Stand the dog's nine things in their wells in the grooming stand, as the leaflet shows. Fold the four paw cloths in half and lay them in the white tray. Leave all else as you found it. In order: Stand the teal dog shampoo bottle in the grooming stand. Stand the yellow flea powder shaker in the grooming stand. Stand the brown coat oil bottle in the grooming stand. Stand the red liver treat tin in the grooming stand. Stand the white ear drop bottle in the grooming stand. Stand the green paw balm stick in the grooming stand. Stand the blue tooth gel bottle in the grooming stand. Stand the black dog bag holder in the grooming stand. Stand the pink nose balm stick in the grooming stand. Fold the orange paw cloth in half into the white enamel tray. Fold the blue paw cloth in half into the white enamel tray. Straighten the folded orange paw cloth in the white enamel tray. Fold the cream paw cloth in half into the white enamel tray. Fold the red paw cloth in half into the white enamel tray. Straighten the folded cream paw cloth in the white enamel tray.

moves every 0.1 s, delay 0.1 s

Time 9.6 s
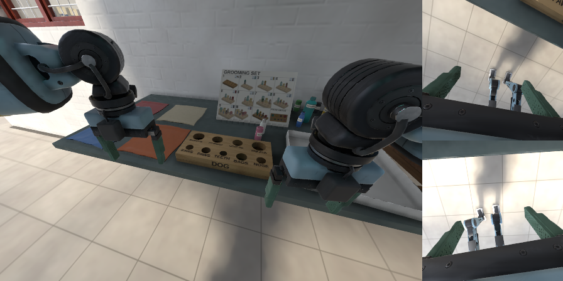C535 R540566289500600500599500490110e613524266 L453559315500600500599500488110e384516282 E506536

hold
E490505
E465517
E432534
E403549
E389556
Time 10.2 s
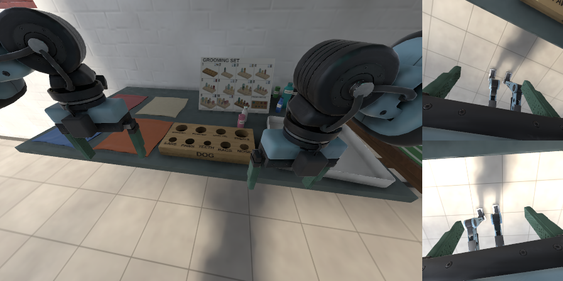C542 R525563299500600500599500513110e601522293 L435556304500600500599500512110e375513256 E493542

E394553
E417542
E450525
hold
hold
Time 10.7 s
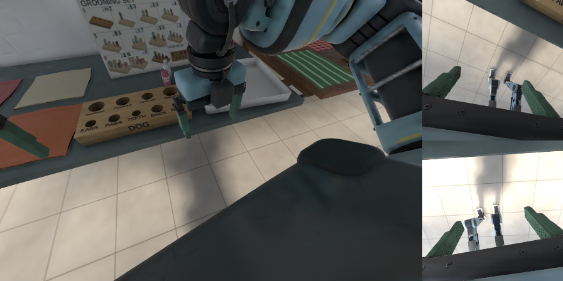C554 R495560307500600500585500552110e567518333 L410553276500600500586500551110e375510208 E469554

hold
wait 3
B501499500
B507497497
B518493493
B529488489
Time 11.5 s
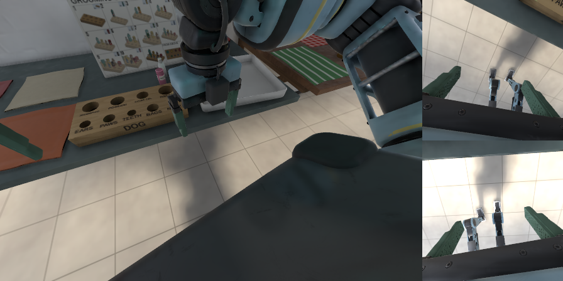C554 R495559308500600501585500553110e566518336 L410552275500600501586500551110e375510209 E468554

B539484485
B547481481
B553478479
B557476478
B559475477
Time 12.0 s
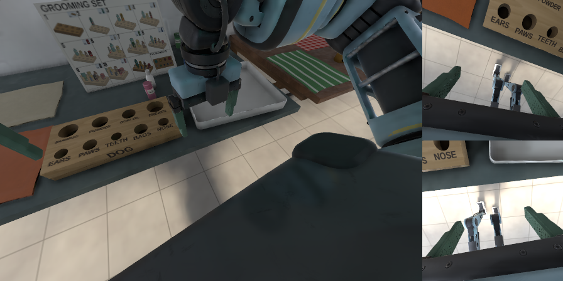C554 R495559307500600501585500553110e567518337 L410553275500600500586500551110e375510212 E468554

B559475477
B557476477
B553478479
B547480482
B538484485
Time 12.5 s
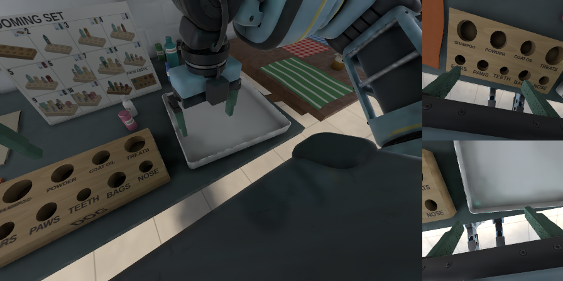C554 R495560307500600500585500553110e567518335 L410553275500600500586500551110e375509210 E468554

B529488488
B518492492
B508497497
hold
hold
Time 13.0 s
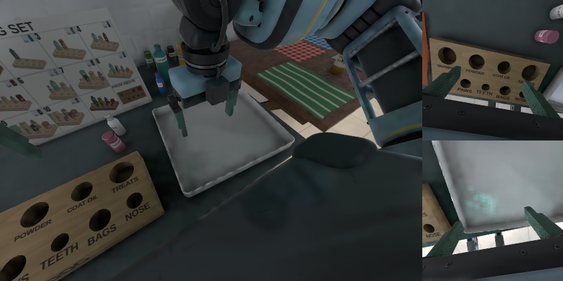C554 R495560307500600500585500553110e566518333 L410553275500600500586500551110e375509206 E468554

hold
hold
hold
hold
hold
